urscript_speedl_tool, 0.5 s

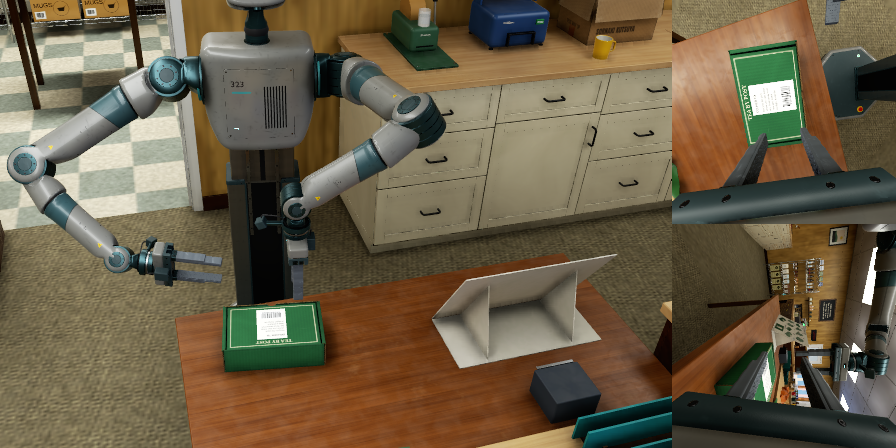R -293 1184 1458, 99 11 -2, 10 -97 -20, 60. L -75 1155 1365, 0 100 0, -12 0 99, 60. Base. Camera 1339, 1 58 82, 100 -2 0

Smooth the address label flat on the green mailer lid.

halt
